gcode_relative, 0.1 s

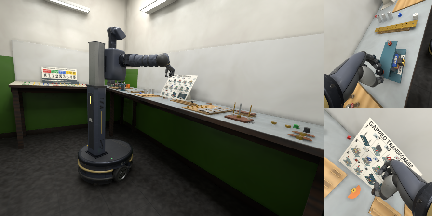R 455 -394 1039, 0 0 -100, 99 -14 0, 14, tips 18 26 106, 17 67 108, 7 43 74, -10 40 66, -22 39 59. L 529 470 928, 0 -1 -100, -55 83 0, 30, tips 15 -24 124, 24 -69 125, 6 -70 125, -10 -40 66, -21 -39 59. Base. Camera -883 -1252 1025, 81 55 -19, 57 -81 8

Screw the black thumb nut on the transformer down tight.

T1 G91 G1 X0.0 Y0.0 Z0.0 A0.0 B0.0 C0.0 S13.6
T2 G91 G1 X0.4 Y0.2 Z0.0 A0.0 B-0.3 C0.5 S18.7
T2 M100 (middle) 0.0 -1.2 0.1
